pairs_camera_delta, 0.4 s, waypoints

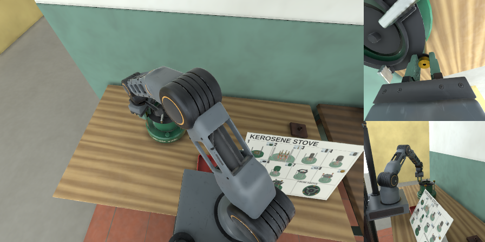R -171 -34 763, 0 52 85, -41 78 -48, 23. Base. Head 9 58. Camera 820, 0 -52 -85

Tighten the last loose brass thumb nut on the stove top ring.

position x=-1 y=+0 z=-1 rotation rx=-0.1 ry=+1.1 rz=+1.3 grip=+15 | base forward=+0 left=+0 turn_left=+0.0 | head pan=+0.4 tilt=-0.5
